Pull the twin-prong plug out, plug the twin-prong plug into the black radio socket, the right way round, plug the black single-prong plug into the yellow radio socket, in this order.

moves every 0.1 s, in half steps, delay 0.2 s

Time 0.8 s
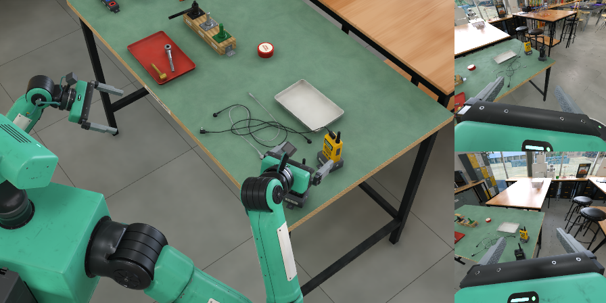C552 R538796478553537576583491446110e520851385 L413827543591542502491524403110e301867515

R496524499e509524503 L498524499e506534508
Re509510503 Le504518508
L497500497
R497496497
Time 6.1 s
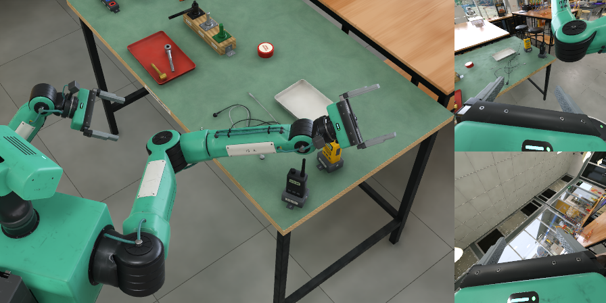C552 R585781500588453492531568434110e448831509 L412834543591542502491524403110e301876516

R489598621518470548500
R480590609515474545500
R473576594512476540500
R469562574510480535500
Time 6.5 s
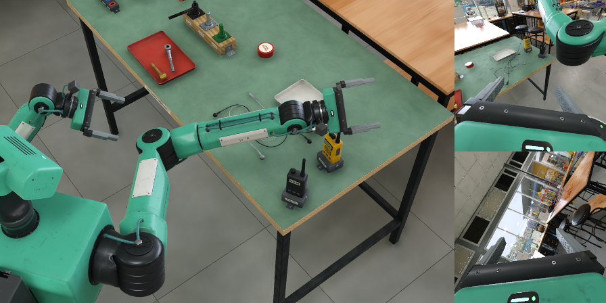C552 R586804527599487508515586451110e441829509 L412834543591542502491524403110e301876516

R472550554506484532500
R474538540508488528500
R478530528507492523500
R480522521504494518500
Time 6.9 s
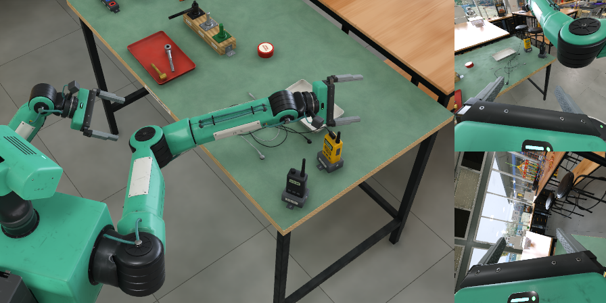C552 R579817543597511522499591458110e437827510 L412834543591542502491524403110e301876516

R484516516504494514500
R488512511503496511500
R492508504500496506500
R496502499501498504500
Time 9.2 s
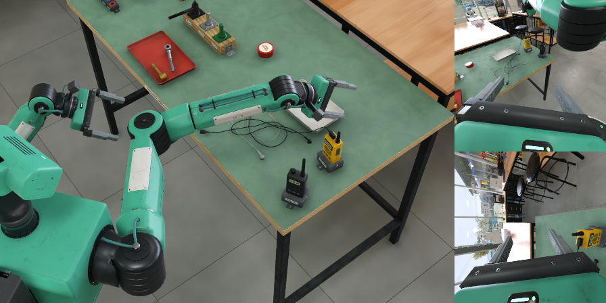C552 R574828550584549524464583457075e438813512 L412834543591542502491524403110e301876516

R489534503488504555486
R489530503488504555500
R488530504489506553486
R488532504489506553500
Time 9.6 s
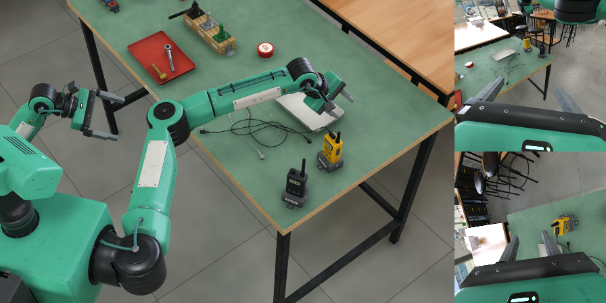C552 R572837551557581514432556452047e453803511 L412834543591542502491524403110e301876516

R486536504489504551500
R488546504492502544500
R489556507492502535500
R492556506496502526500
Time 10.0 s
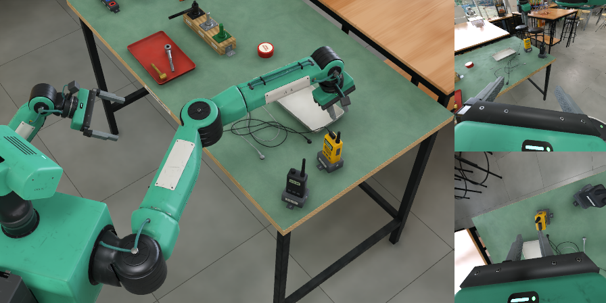C552 R569844553522597504415521452033e475798505 L412834543591542502491524403110e301876516

R492546504499502516500
R493530502
R494508500501500503500
hold
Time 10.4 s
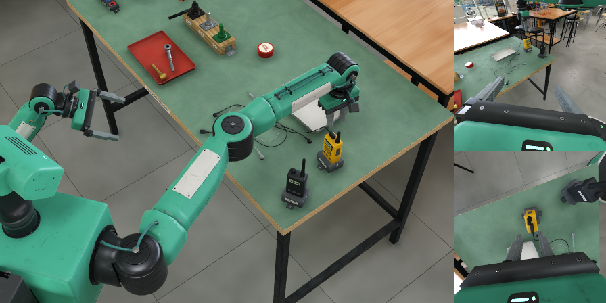C552 R568856554501600500412501453033e493803497 L413834543591542502491524403110e301876516

hold
hold
hold
R495498496
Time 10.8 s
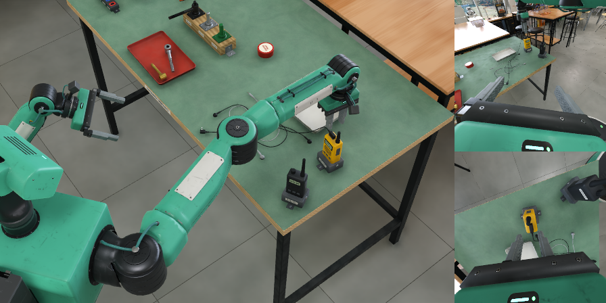C552 R568857555500600500412500453033e495804496 L413834543591542502491524403110e301876516

R493498496
hold
R495496496
hold
hold
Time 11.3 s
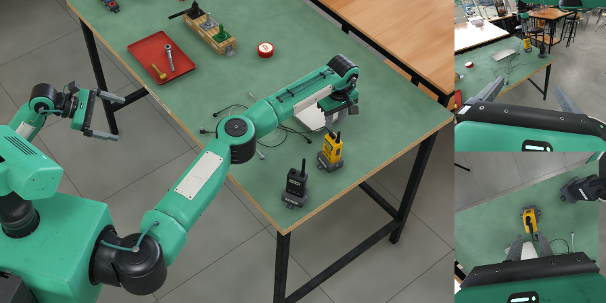C552 R567857555500600500412500453033e494804496 L413834543591542502491524403110e301876516

R497516497500500500495
R497536497500500500491
R497540495
R497530497500500500497
R495524496
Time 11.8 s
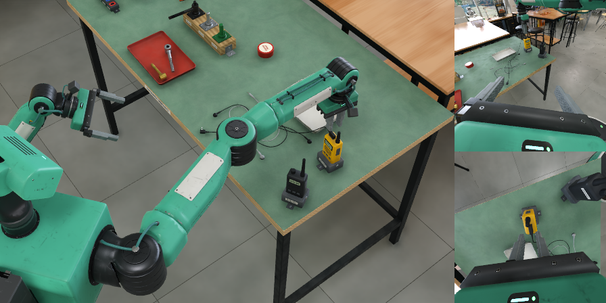C552 R567861555500600500412500453024e494806496 L413834543591542502491524403110e301876516

R496516494
R495508496
hold
hold
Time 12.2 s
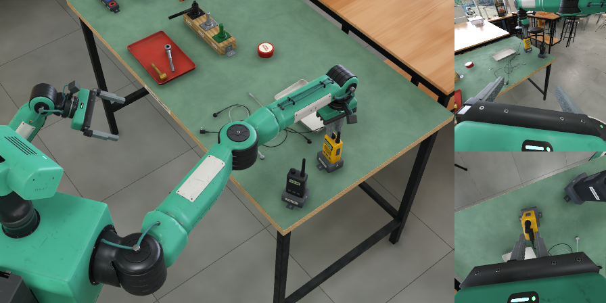C552 R568867555500600500412500453021e495809496 L413834543591542502491524403110e301876516

R497496495
hold
R496500494
R496506494
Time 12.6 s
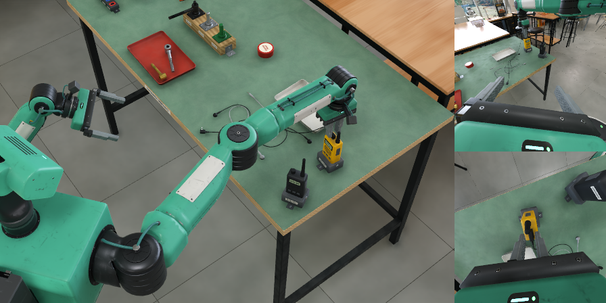C552 R568868555500600500412500453021e495810496 L413834543591542502491524403110e301876516

R496508494
R496506494
R495506496e508500494
R497506497
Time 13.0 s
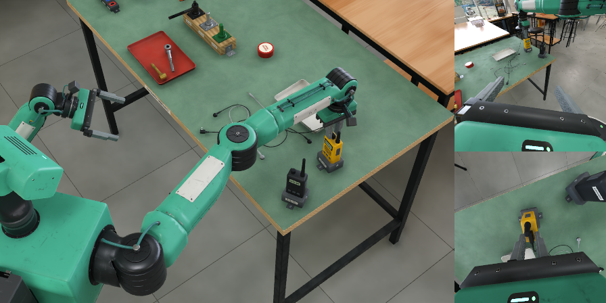C552 R567869555500600500412500453021e494810496 L413834543591542502491524403110e301876516

R497504497
R497506495
R497498497
hold
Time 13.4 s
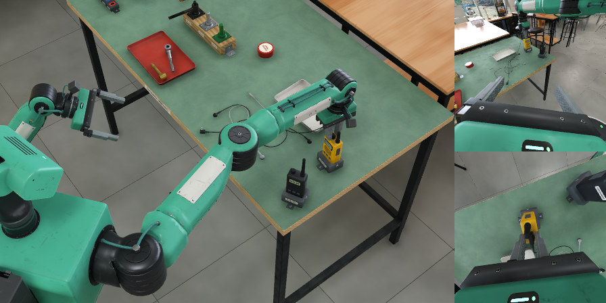C552 R568871555500600500412500453021e495810496 L413834543591542502491524403110e301876516

R496498494
hold
hold
hold
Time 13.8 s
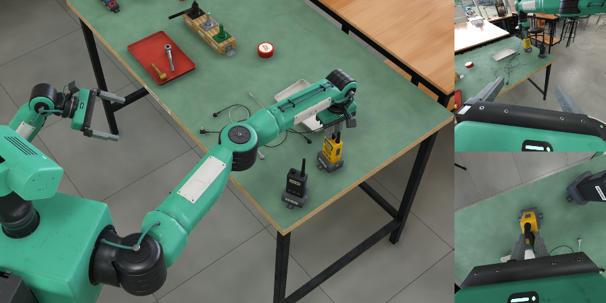C552 R567871555500600500412500453021e495810496 L413834543591542502491524403110e301876516

R496494494
R496490494500500500479
hold
R497494497
hold
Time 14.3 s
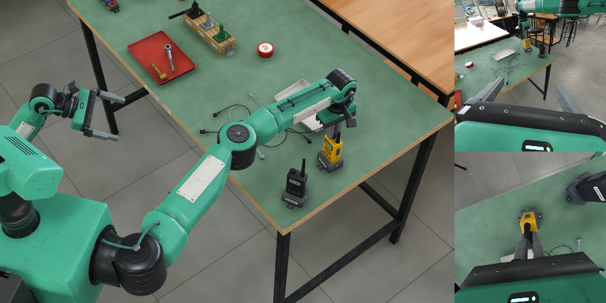C552 R567870555500600500412500453010e494810496 L413834543591542502491524403110e301876516

hold
hold
hold
Re509512492
Re509520492
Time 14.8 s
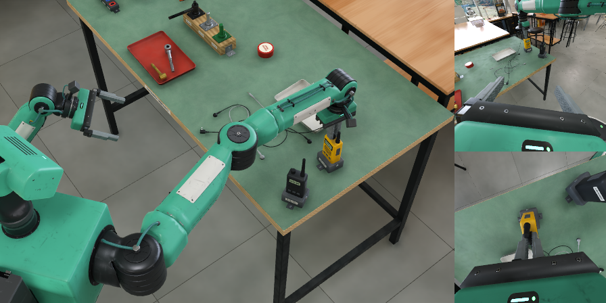C552 R567870555500600500412500453009e494810496 L413834543591542502491524403110e301876516

Re511524491
hold
Re509516491
Re512520489
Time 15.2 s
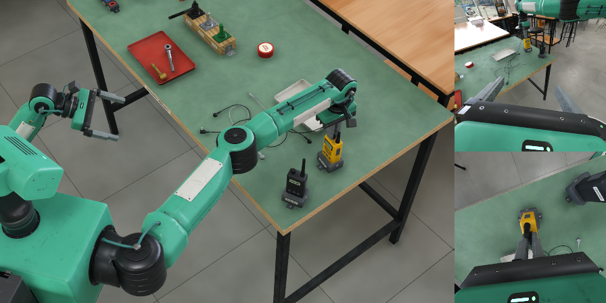C552 R567870555499600500412499453009e494813496 L413834543591542502491524403110e301876516

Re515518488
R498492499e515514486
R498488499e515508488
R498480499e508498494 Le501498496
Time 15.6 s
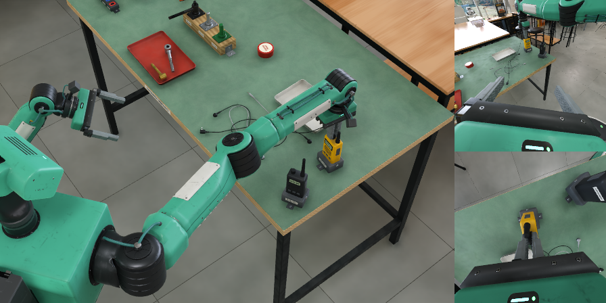C552 R567870555499600499412499453009e495818495 L413834543591542502491524403110e301876516

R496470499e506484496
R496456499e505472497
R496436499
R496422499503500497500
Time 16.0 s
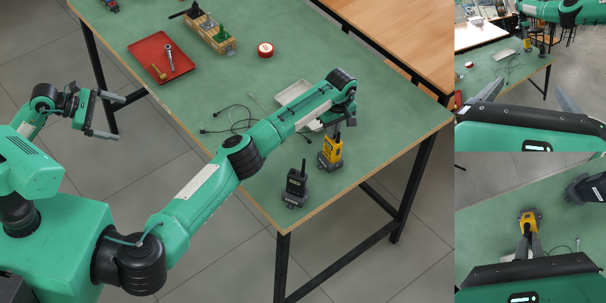C552 R567870554499600498412499453009e495819495 L413834543591542502491524403110e302876516

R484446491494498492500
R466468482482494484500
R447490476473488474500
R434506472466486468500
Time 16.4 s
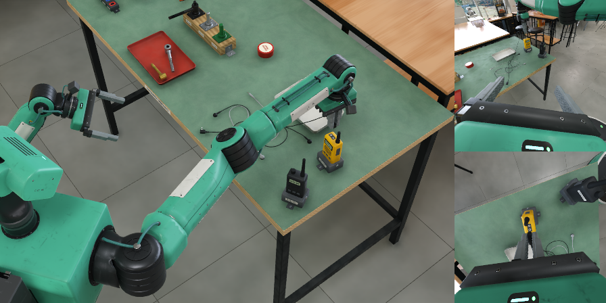C552 R566857554504600497412502452010e493815497 L413834543591542502491524403110e301876516

R429516468463486465500
R429518466461486464500e396590508
R430520468461486464500
R430520470462484462500
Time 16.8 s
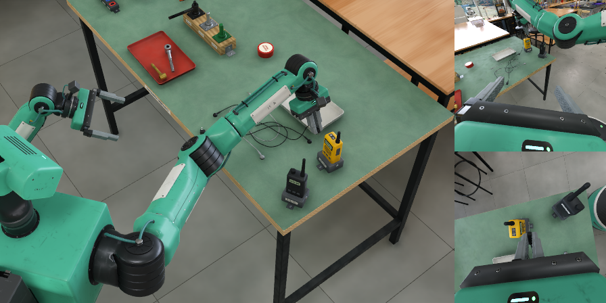C552 R552858548529593475419510442009e470831504 L412834543591542502491524403110e302876516

R432518469462484462500
R430516468461486464500e435592460
R430514470461486464500
R429516472463486465500
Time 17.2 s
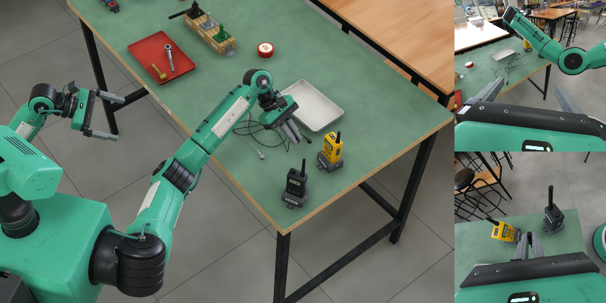C552 R538862542556571457430513430009e449852501 L412834543591542502491524403110e302877516

R430514475464486463500
R430514475464486463500e472578434
R437518475465486465500e492576430
R452522473466488468500e504568432
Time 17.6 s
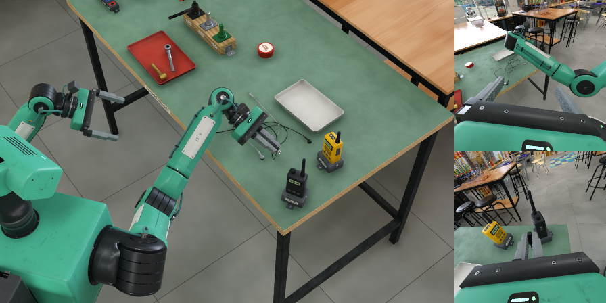C552 R522865537576540449441510420009e436870490 L412834543591542502491524403110e301876516

R479532474472490472500e514556439
R511542474478492478500
R527544475484494484500
R530536480489496490500
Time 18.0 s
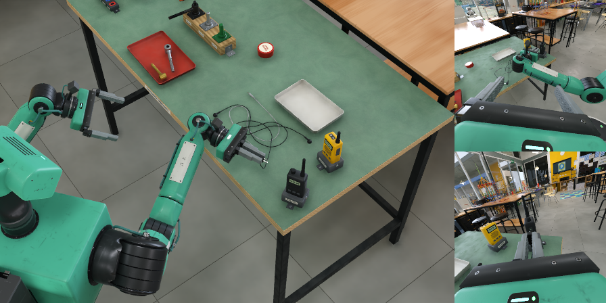C552 R514871532587510451450503413009e435885475 L412834543591542502491524403110e301876516

R521522486494498494500
R508510494
hold
hold
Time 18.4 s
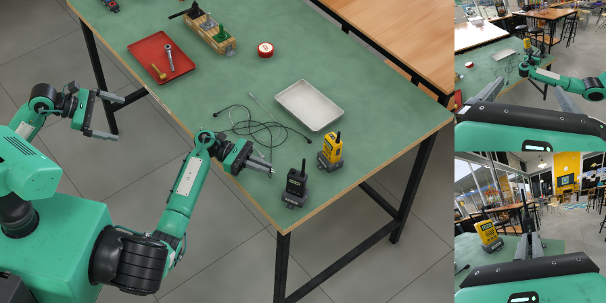C552 R520878529588500453453500412009e439890468 L412834543591542502491524403110e301876516

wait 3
R503498497
hold
R503498499
hold
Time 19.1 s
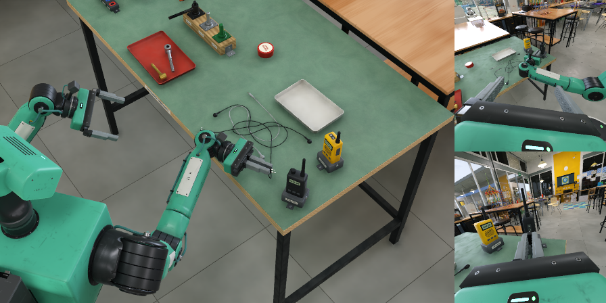C552 R520878529588500453453500412009e440890467 L412834543591542502491524403110e301876516

hold
R511498493
R520500490
R523500487498500499500
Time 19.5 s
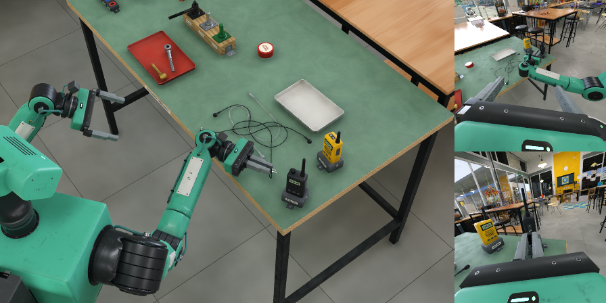C552 R520878529588500453453500412009e440890468 L412834543591542502491524403110e301876516

R523500489
R523500489
R521500488
R513500492
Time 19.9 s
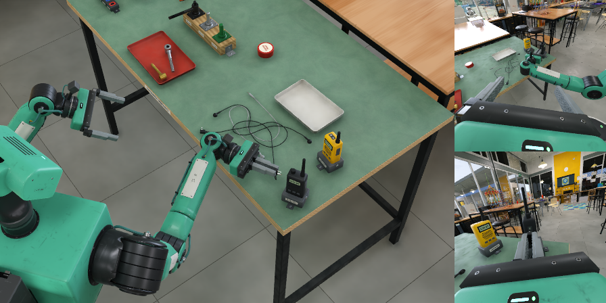C552 R525878527588499453453500412009e442891467 L412834543591542502491524403110e301876516

hold
hold
hold
hold
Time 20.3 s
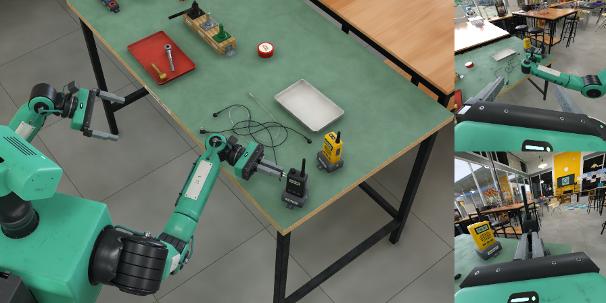C552 R528879526588499453453500412009e444891466 L412834543591542502491524403110e301876516

hold
R499500496
R502500494503498499500
R504498493
R509498492500500500500
R511498491
R511498491
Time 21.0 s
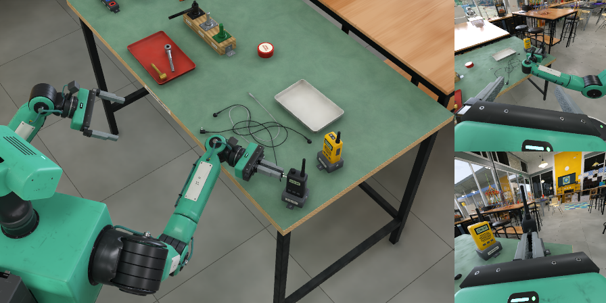C552 R528879525588499453453501412009e444892465 L412834543591542502491524403110e301876516

R511498493
R511498491
R514498490
R516498491
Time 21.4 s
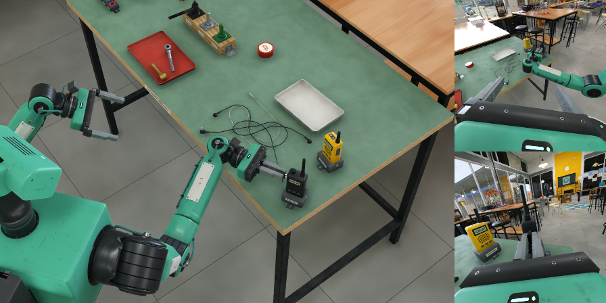C552 R530879524588499453453500412009e445892465 L412834543591542502491524403110e301876516

R516498489
R519500487
R521500486
R526500485 L503498497
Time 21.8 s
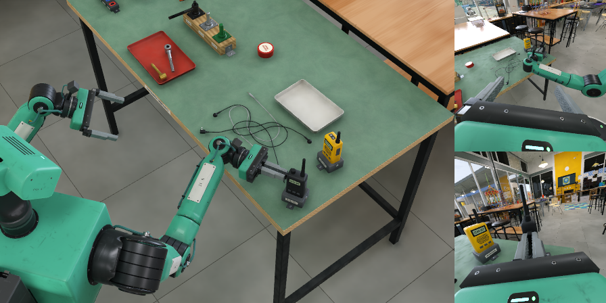C552 R531879524588499453453500412009e445892464 L412834543591542502491524403110e301876516

R524498485
R527498484
hold
R506500496 L508498494
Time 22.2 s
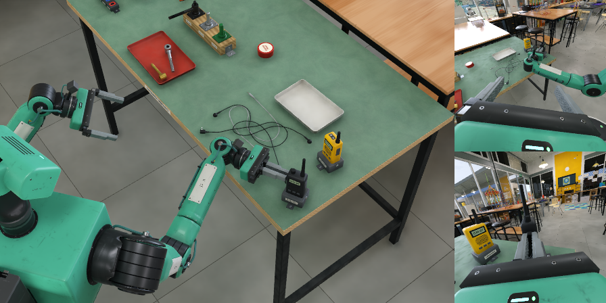C552 R532879523588499453453500412009e446893464 L412834544591542502491524403110e301876516

hold
L504498495
R506500494 L496498499
hold
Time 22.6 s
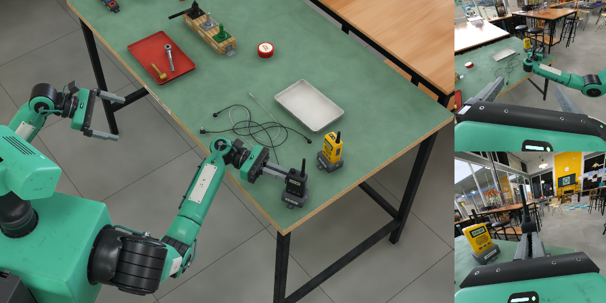C552 R532879523588499453453500412009e446893464 L413834543591542502491524403110e302876516

hold
R504500495
R501500498
R499500497
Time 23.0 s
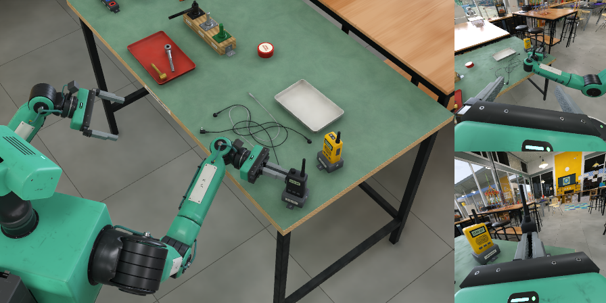C552 R532879523588499453453500412009e446893464 L412834543591542502491524403110e301876516

hold
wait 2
R506498494
R511498493500500500521
R509498492
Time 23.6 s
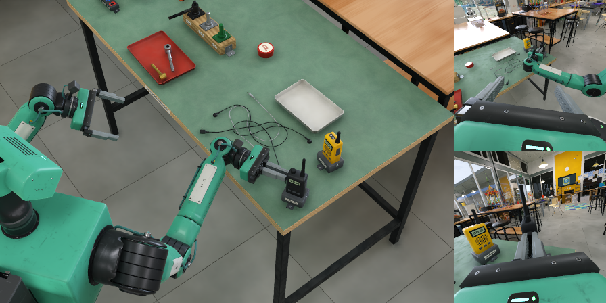C552 R532879523588499453453500412009e446893464 L412834543591542502491524403110e301876516

R501498498 L501498496
R479492512
R454484525504502501500
R437486538516508509500
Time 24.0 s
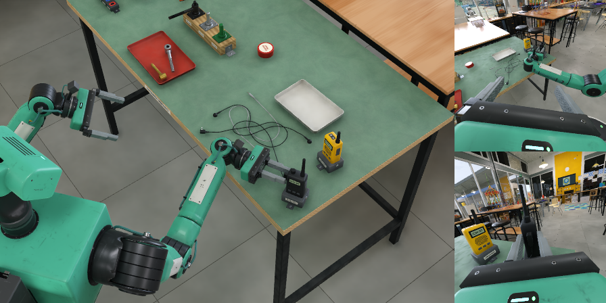C552 R532878523588499453453500412030e446893464 L412834543591542502491524403110e301876516

R434494546530516518505
R437498551539522523500 L501498498
R441504550542524525505
R443506551544524525500 L501498496
